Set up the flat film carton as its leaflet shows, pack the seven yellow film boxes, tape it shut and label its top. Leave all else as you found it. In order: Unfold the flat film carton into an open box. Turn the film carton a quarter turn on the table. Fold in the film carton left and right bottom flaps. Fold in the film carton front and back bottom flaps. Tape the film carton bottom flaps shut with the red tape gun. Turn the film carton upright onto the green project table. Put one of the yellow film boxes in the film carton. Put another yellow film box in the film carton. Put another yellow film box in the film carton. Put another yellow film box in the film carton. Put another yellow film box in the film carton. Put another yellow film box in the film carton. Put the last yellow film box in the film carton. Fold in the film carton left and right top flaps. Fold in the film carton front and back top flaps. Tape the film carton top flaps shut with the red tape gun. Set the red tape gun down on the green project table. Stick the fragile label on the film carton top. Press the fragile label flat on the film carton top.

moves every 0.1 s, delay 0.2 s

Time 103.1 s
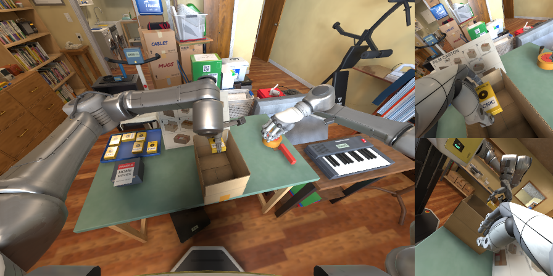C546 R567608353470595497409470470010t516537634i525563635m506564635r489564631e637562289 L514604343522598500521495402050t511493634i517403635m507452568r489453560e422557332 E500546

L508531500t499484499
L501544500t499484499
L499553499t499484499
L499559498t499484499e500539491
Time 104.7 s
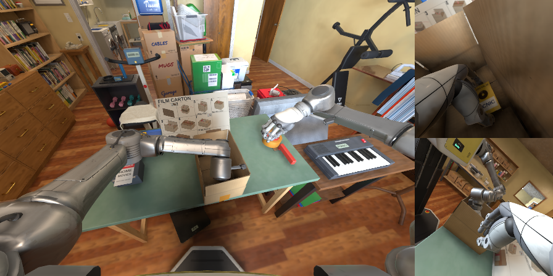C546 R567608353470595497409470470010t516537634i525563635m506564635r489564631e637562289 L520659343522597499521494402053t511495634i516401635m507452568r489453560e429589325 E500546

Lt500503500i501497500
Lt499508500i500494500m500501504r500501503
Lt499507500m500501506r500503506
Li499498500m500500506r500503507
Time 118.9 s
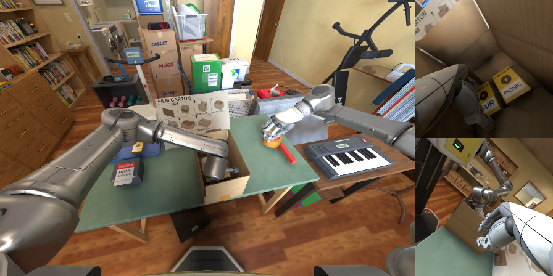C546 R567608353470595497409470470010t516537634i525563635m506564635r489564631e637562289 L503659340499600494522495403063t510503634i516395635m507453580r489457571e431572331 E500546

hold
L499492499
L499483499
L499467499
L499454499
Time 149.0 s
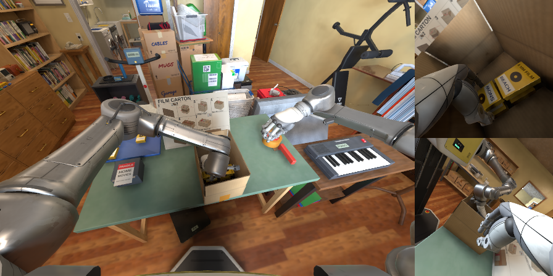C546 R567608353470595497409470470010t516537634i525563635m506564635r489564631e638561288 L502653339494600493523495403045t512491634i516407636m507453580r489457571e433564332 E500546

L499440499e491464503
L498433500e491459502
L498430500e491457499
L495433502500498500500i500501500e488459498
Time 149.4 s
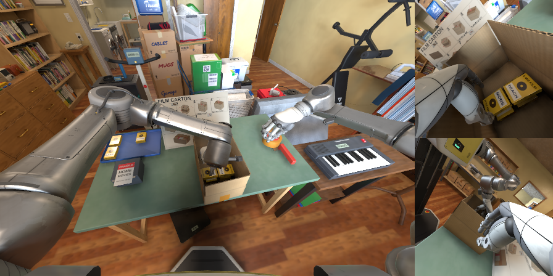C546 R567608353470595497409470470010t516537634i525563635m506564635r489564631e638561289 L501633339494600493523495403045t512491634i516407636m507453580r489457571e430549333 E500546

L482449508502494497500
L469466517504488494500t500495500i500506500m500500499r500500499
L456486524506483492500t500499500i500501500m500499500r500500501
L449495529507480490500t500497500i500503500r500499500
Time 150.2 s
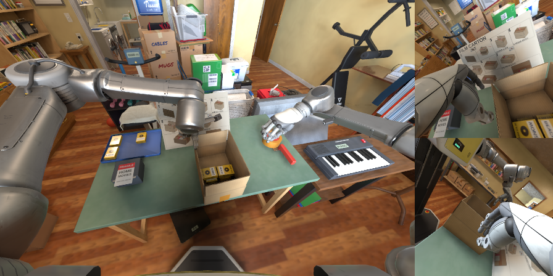C546 R567609353470595497409470470010t516537634i525563635m506564635r489564631e638562288 L478608355511599507553500415041t512489634i516410636m507453580r489456571e400538324 E500546

L440509526504482496500
L438513523503482498500
L438515520502482499500
L438515520501483500500
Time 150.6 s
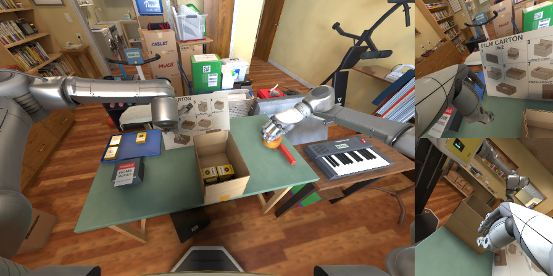C546 R568609353470595497409470470010t516537634i525563635m506564635r489564631e638562289 L454611367517597518574500432042t512489634i516409636m507453580r489457572e383541315 E500546

L438516520500484501500
L438516520500484501500
L438516519501483500500
L438516519501483500500
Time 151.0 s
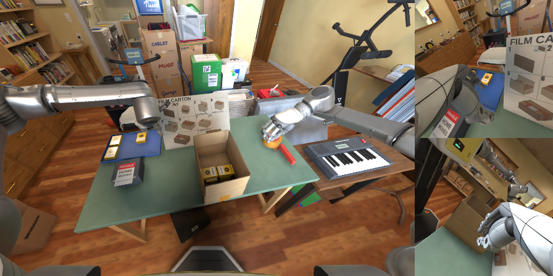C546 R568609353470595497409470470010t516537634i525563635m506564635r489564631e638562289 L429618376512597522588500452042t512489634i516409636m507453580r489457572e375544308 E500546

L438516519501483500500
L439515520501484501500
L439515520500484501500
L439516520500484500500
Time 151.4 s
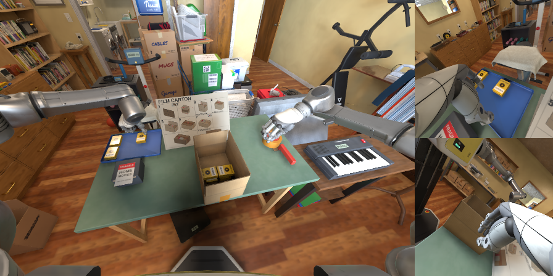C546 R568609353470595497409470470010t516537634i525563635m506564635r489564631e638562288 L403625385507597524597499475042t512489634i516409636m507453580r489457572e371547304 E500546

L439516520501483500500
L439515520501483501500
L441515520501484501500
L444514520501485501500
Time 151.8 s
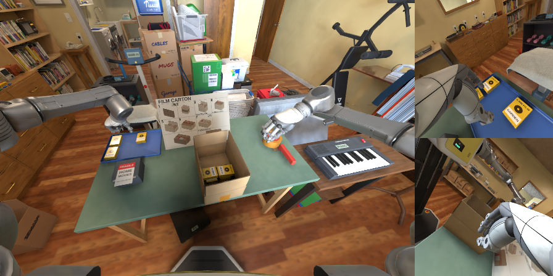C546 R568609353470595497409470470010t516537634i525563635m506564635r489564631e638562288 L378632394501597525600499498042t512489634i516409636m507453580r489457572e372553305 E500546

L456511515501488501500
L470507510501492501500
L485503505501496501500
hold
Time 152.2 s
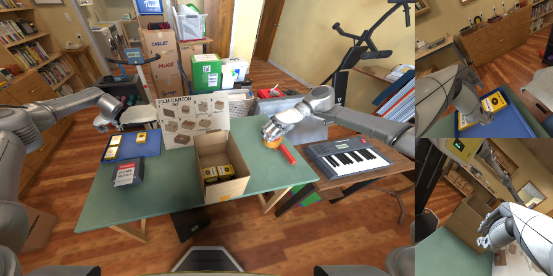C546 R568609353470595497409471470010t516537634i525563635m506564635r489564631e638562288 L356638401496597524599499517042t512489634i516409636m507453580r489457572e379559311 E500546

hold
hold
hold
hold
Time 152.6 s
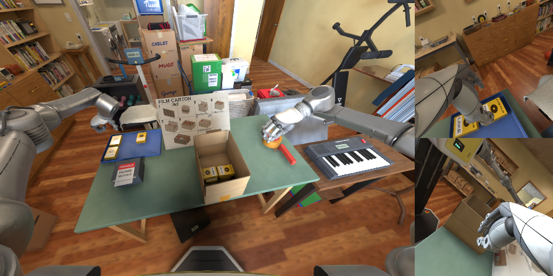C546 R568609353470595497409470470010t516537634i525563635m506564635r489564631e638562288 L354638402495597525598500519042t512489634i516409636m507453580r489457572e380560312 E500546

L502499499
L503498499
hold
hold
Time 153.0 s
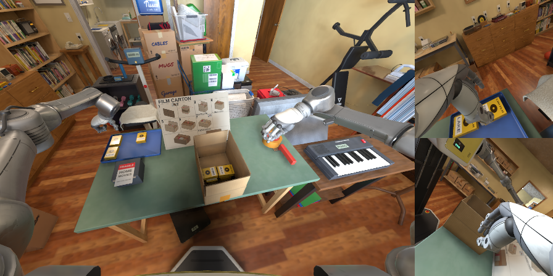C546 R568609353470595497409470470010t516537634i525563635m506564635r489564631e638562288 L354638402495597525598500519042t512489634i516409636m507453580r489457572e380560312 E500546

hold
L500507498
L500516497500499500500
L500528497
L499536497501499500500
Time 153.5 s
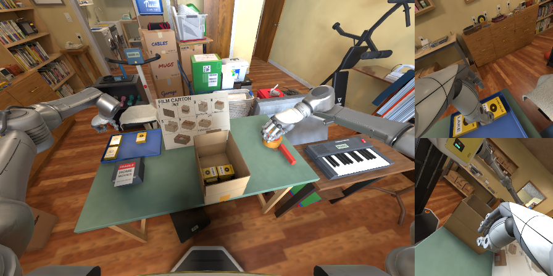C546 R568609353470595497409470470010t516537634i525563635m506564635r489564631e638562288 L354640402495597525598500519042t512489634i516409636m507453580r489457572e381562312 E500546

L499537497501499500500
L499531497
L500523498
L501516497
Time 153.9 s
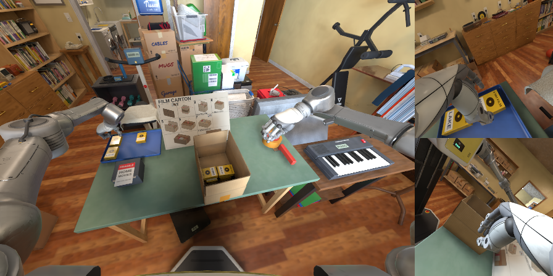C546 R568609353470595497409470470010t516537634i525563635m506564635r489564631e638562288 L354654401495597525598500521042t512489634i516409636m507453580r489457572e386571314 E500546

L501508498
hold
hold
Li500501500
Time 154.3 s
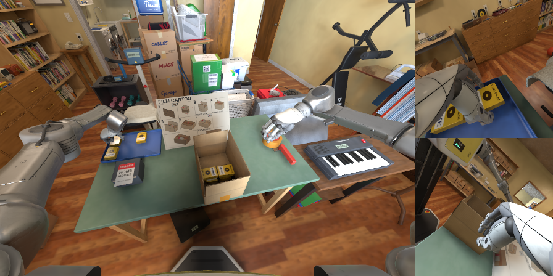C546 R568609353470595497409470470010t516537634i525563635m506564635r489564631e638562288 L354661401495597525598500521042t512489634i516410636m507453580r489457572e389574315 E500546

Lt500497500i500504500
L500499498i500504500
Li500505500
Lt500498500i500505500
Lt500498500i500505500
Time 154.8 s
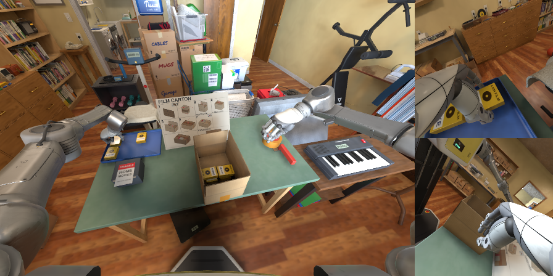C546 R568609353470595497409470470010t516537634i525563635m506564635r489564631e638562288 L354661401495597525598500521037t512487634i516414636m507453580r489457572e389574315 E500546

Li500506500
Lt500499500i501503500
Lt500493500i501508499m500500498r500500498
Lt500487499i501513498m500500496r500500497
Lt501486498i501513497r500500497
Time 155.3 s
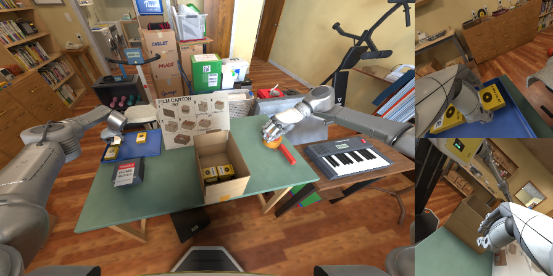C546 R568609353470595497409470470010t516537634i525563635m506564635r489564631e638562288 L354661401495597525598500521036t512487634i517417636m507453580r489457572e389574315 E500546

Lt501484498i501515497m500500497r500500497
Lt501484498m500500497r500500497
Lt501484498m500500497r500500497
L500495498t501484498m500500497r500500497
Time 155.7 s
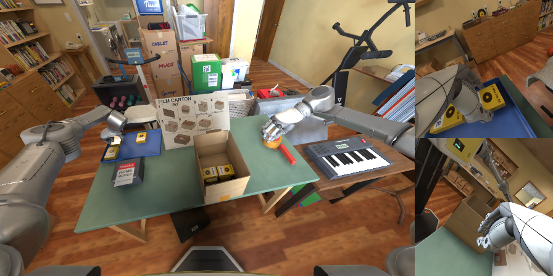C546 R568609353470595497409470470010t516537634i525563635m506564635r489564631e638562288 L354661401495597525598500521034t513486634i516419635m507453575r489457567e389574315 E500546

L500487498t501485498m500500497r500499497
L500477499t501485498m500500497r500499497
L500465499t501485498m500500497r500499497
L501458498t501484498m500500497r500499498
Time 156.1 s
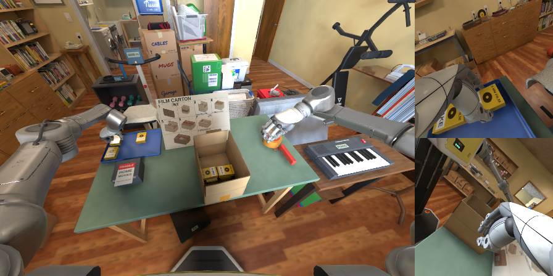C546 R568609353470595497409470470010t516537634i525563635m506564635r489564631e638562288 L354656401495597525598500521034t513486634i516419635m507453571r489456563e386571314 E500546

L501461498t501484498m500499498
L500472498t501485498m500499498r500498499
L500485499t501485498m500499499
L500494499t501485498
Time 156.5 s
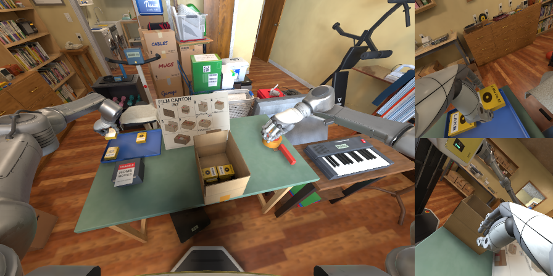C546 R568609353470595497409470470010t516537634i525563635m506564635r489564631e638562288 L354642401494597526598500521034t513486634i516419635m507452568r489454561e381562312 E500546

Lt501484498
Lt501484498
Lt501484498
Lt501485498
L500498498t501485498
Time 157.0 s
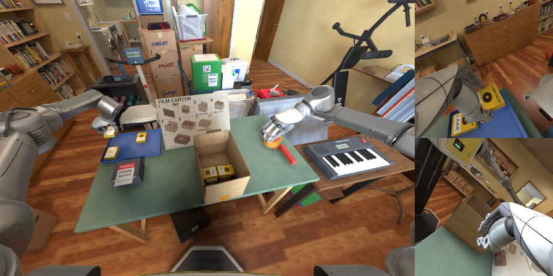C546 R568609353470595497409470470010t516537634i525563635m506564635r489564631e638562288 L354641401495597525598500521034t513486634i516419635m507452568r489453560e380561312 E500546

Lt501484498
L499499498t501484498
L500499498t501484498
Lt501485498
Lt501485498
L506496496500501500500t501484498
L518493492500504500500t501484498
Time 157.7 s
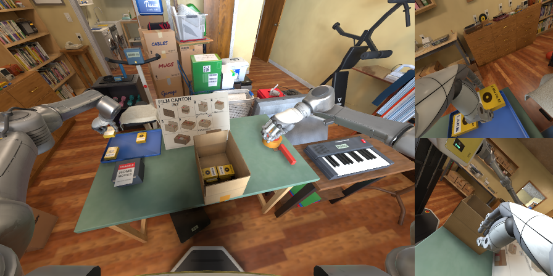C546 R568609353470595497409470470010t516537634i525563635m506564635r489564631e638562288 L354641401495597525598500521034t513486634i516419635m507452568r489453560e380561312 E500546

L533487487500509500500t501484498
L547482483500513500500t501485498
L556479480500515500500t501485498
L559479479499516500500t501484498
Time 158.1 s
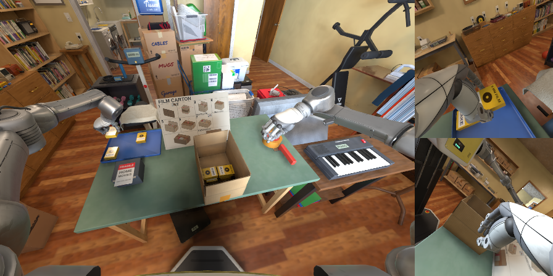C546 R568609353470595497409470470010t516537634i525563635m506564635r489564631e638562288 L363638398496597526599500513034t513486634i516419635m507452568r489453560e374555307 E500546

L560480479499516499500t501484498
L559480479499516499500t501484498
L560480479499516499500t501485498
L559479479499516499500t501485498
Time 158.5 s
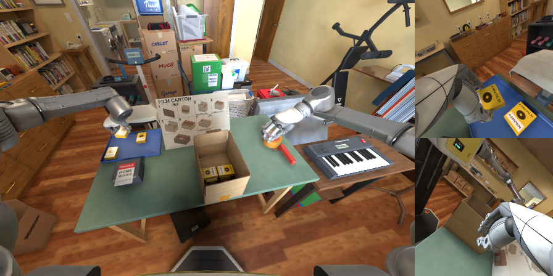C546 R568609353470595497409470470010t516537634i525563635m506564635r489564631e638562289 L387630390502596526600501490034t513486634i516419635m507452568r489453560e370548304 E500546

L560479479499516499500t501484498
L560479479499516500500t501484498
L560480479499516500500t501484498
L559480479499516499500t501485498
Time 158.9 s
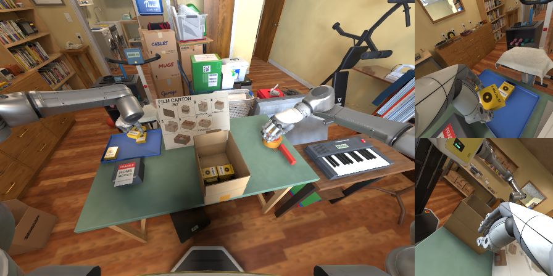C546 R568609353470595497409470470010t516537634i525563635m506564635r489564631e638562289 L412621381508597525595501468034t513486634i516419635m507452568r489453560e372544306 E500546

L560479480499516499500t501485498
L559479479500516500500t501485498
L560479479500517500500t501484498
L559480479499516499500t500484498
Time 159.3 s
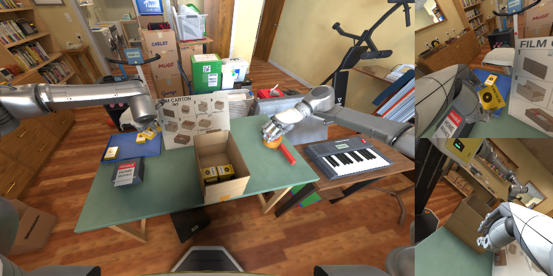C546 R568609353470595497409470470010t516537634i525563635m506564635r489564631e638562289 L436613373513597522585500448034t513486634i516419635m507452568r489453560e379540311 E500546

L559482479499516499500t500484498
L559485479500517499500t500485498
L559490477500518500500t500485498
L560495476500518500500t500484498
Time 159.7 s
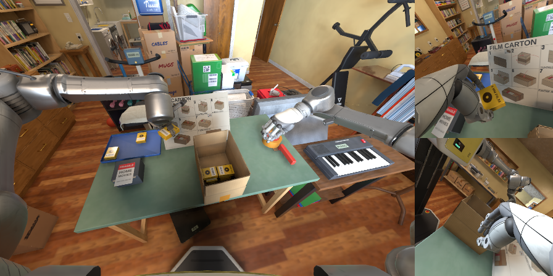C546 R568609353470595497409470470010t516537634i525563635m506564635r489564631e638562289 L461606364518597518571500430034t513486634i516419635m507452568r489453560e390538319 E500546

L560498475500518499500t500484498
L560499475499518499500t500484498
L559499474499518499500t500485498
L559499475500518499500t500485498
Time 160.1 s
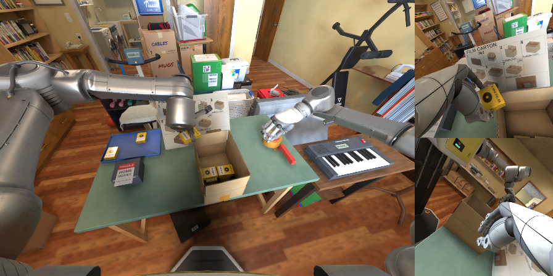C546 R568609353470595497409470470010t516537634i525563635m506564635r489564631e638562289 L486604355522597513551500414034t513486634i516419635m507452568r489453560e406538327 E500546

L557499477500517499500t500484498
L554500482500515500500t500484498
L543504489500510499500t500484498
L529511496500505499500t500485498
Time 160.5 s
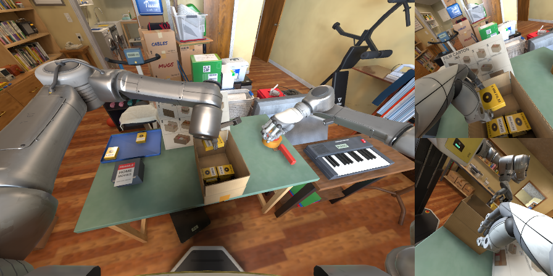C546 R567609353470595497409470470010t516537634i525563635m506564635r489564631e638562289 L510604345524597507528500404034t513486634i516419635m507452568r489453560e425539332 E500546

L515522500t500485498
L505535501t500484498
L499547500t500484498
L498554499t500484498
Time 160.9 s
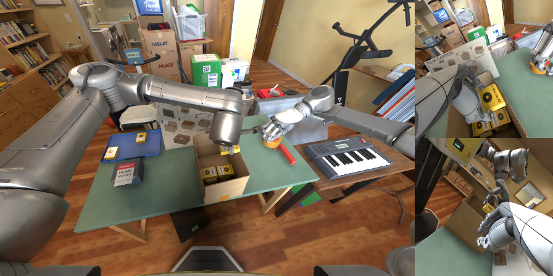C546 R567609353470595497409470470010t516537634i525563635m506564635r489564631e637562289 L522611343524597505522500402034t513486634i516419635m507452568r489453560e433545334 E500546

L498557499t500484498
L499557498t500484498
L499550499t500484498
L498539499t500485498
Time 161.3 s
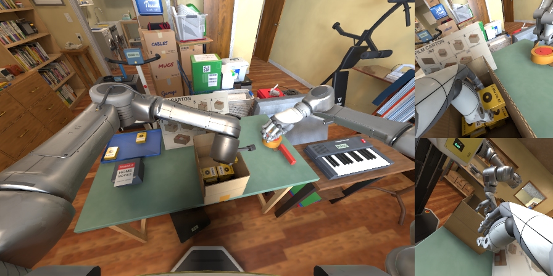C546 R567609353470595497409470470010t516537634i525563635m506564635r489564631e637562289 L522633344525597505522500402034t513486634i516419635m507452568r489453560e435560333 E500546

L498527499t500485498
L498517499t500484498
L499509499t500492499i501507499
Lt500501500i500501500
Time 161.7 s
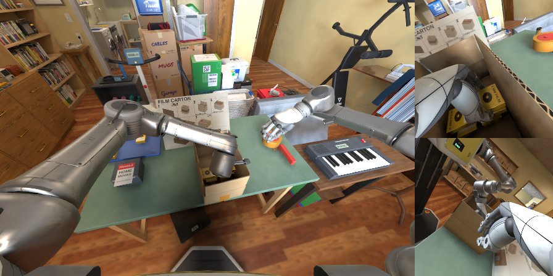C546 R567609353470595497409470470010t516537634i525563635m506564635r489564631e637562288 L522649343525597505522500402034t513486634i516419635m507452568r489453560e436568332 E500546

Li500499500
hold
Lt500501500i500499500
Li500499500
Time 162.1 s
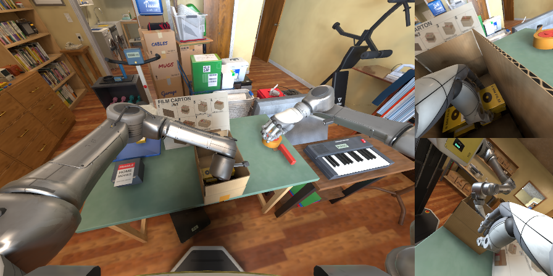C546 R567609353470595497409470470010t516537634i525563635m506564635r489564631e637562289 L522650344525597505522500402037t512487634i516417635m507452568r489453560e436568332 E500546

Lt499505500i500495500m500500501
Lt499506500i500491500m500501506r500502505
Lt499504500m500502508r500503507
Lt500501500m500501508r500503507
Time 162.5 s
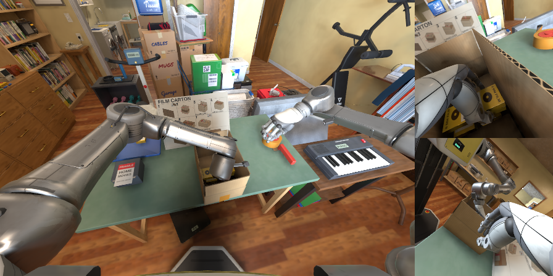C546 R567609353470595497409470470010t516537634i525563635m506564635r489564631e637562289 L522650344525597505522500402043t512492634i516412635m507452570r489454562e436568332 E500546

Lt500498500m500500506r500501506
hold
Lm500500503
Lr500500501
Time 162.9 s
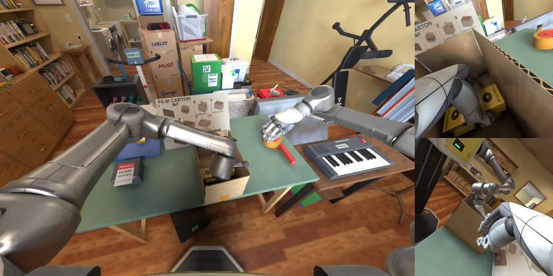C546 R567609353470595497409470470010t516537634i525563635m506564635r489564631e637562289 L522650344525597505522500402045t512492634i516407635m507453579r489457570e436568332 E500546

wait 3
L498499499
hold
L498500500
hold
L499499499
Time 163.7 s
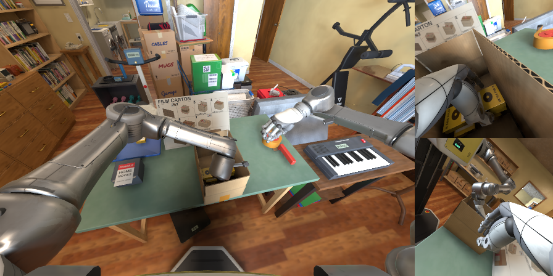C546 R567609353470595497409470470010t516537634i525563635m506564635r489564631e637562289 L521650344525597505522500402045t512491634i516407635m507453580r489457571e436568332 E500546

L499497499
L499492499
L499484499
L499469499
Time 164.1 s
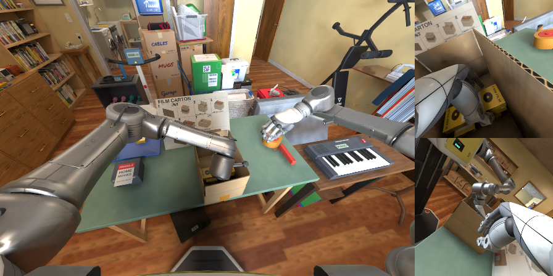C546 R567609353470595497409470470010t516537634i525563635m506564635r489564631e637562289 L521650344525597505522500402045t512491634i516407635m507453580r489457571e436568332 E500546

L499455499e494475504
L499443499
L499436499
L496434499500500501500
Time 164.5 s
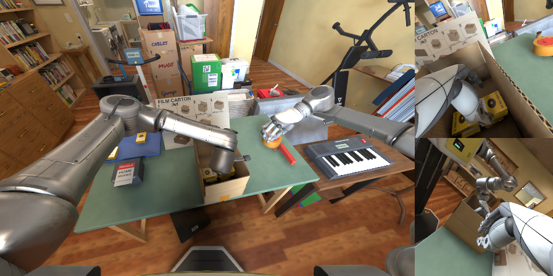C546 R567609353470595497409470470010t516537634i525563635m506564635r489564631e637562289 L521636344525597506522500402045t512491634i516407635m507453580r489457571e434557333 E500546

L488440500500500502500t500502500i500497500
L471458502499500504500t499506500i500494500
L453476504498501507500t498509500i500491500
L438491505497501509500t499508500i500492500
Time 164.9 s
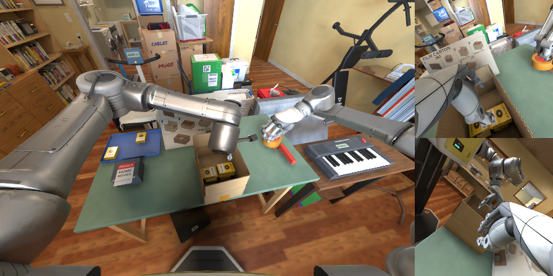C546 R567608353470595497409470470010t516537634i525563635m506564635r489564631e637561289 L518611344523597506522501402046t512492634i516406635m507453580r489457571e427541333 E500546

L432498506497501510500
L430501506497501511500
L430501506497501511500
L431503507498501510500
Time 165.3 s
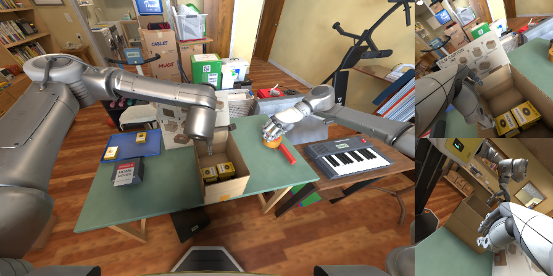C546 R567608353470595497409470470010t516537634i525563635m506564635r489564631e638561288 L493608347512599503521500402060t510501634i516397635m507453580r489457571e407534327 E500546

L431505508498500508500
L433510510499500505500
L435513513500501503500
L437515514
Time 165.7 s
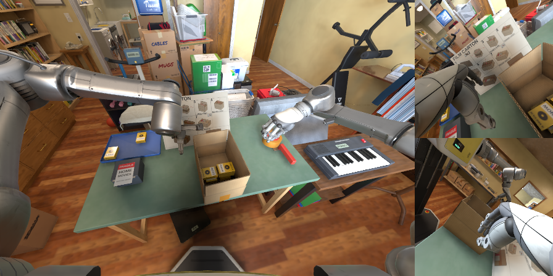C546 R567608353470595497409470470010t516537634i525563635m506564635r489564631e638562289 L465609350499600500520500402060t510501634i516396635m507453580r489457571e385531315 E500546

L437515515500501501500
L437516515
L437516514500501500500
L438516514
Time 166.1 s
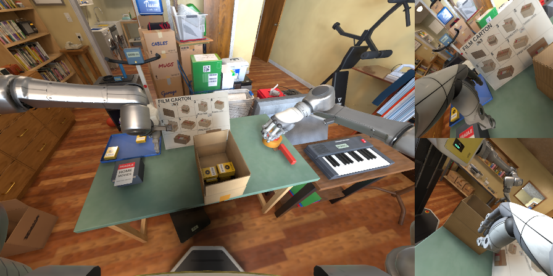C546 R568608353470595497409470470010t516537634i525563635m506564635r489564631e638562289 L439616357497600499518500402060t510501634i516396635m507453580r489457571e368533299 E500546

L438516515
L438516515501501500500
L438515515e487501478
L438515515501501500500
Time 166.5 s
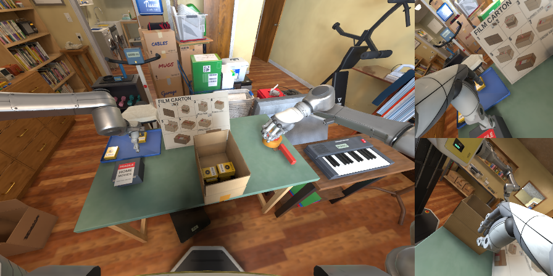C546 R568608354470595497409470470010t516537634i525563635m506564635r489564631e638562289 L414623363497600499517499401060t510501634i516396635m507453580r489457571e358534286 E500546

L438515515
L438516515500501500500
L439516515
L441516514501501499500
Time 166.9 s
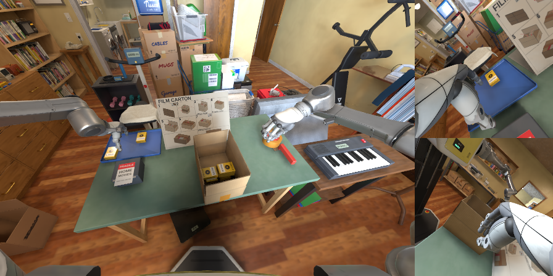C546 R568608354470595497409470470010t516537634i525563635m506564635r489564631e638562289 L388630370497600499515499401060t510501634i516396635m507453580r489457571e355535279 E500546

L445515513
L455511511
L467508508
L484504504501501500500
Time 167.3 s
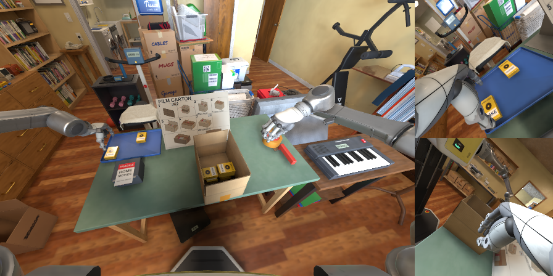C546 R568608354470595497409470470010t516537634i525563635m506564635r489564631e638562289 L364636376498600499514499401060t510501634i516396635m507453580r489457571e353542278 E500546

L496501501
hold
hold
hold
